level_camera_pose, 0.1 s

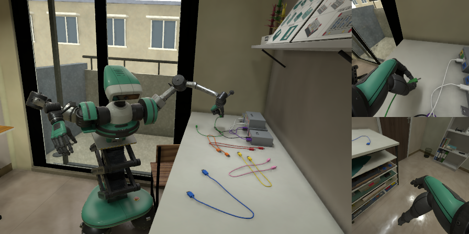R -479 496 1057, 45 88 11, 20 1 -98, 96, tips 15 -12 123, 21 106 124, 4 106 125, -13 107 122, -28 104 102. L 358 471 1653, 42 88 24, 51 0 -86, 0, tips 17 -36 124, 16 -57 125, 7 -44 64, -10 -42 57, -22 -42 52. Base. Camera 568, 2 29 96, 100 -5 0
R380624514545588511520501402096t500500500i500500500m500500500r500500500l500500500 L590618663542588524551500414000t500500500i500500500m500500500r500500500l500500500 B500500500

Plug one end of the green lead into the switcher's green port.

L597618665546587517536499407000t501489497i502510496r500500499
